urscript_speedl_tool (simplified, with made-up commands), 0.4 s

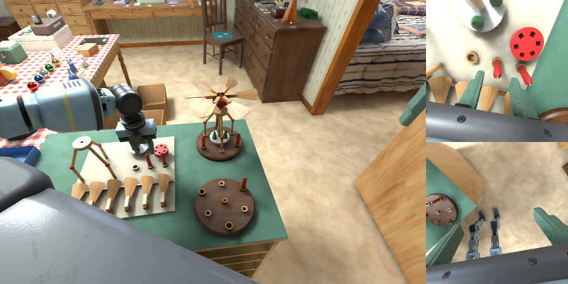R 384 208 239, 0 100 0, 93 0 -38, 110. L -238 515 460, 0 100 -1, 99 0 14, 40. Base. Camera 615, 0 71 70, 100 0 0

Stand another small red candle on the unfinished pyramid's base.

right: speedl(in_tool([0.000, 0.000, 0.000, 0.00, 0.00, 0.00]), a=5)
right: rq_move(0)
left: speedl(in_tool([0.003, -0.002, 0.016, 0.00, 0.00, 0.00]), a=5)
left: rq_move(163)
set_base([0.000, 0.000, 0.000])
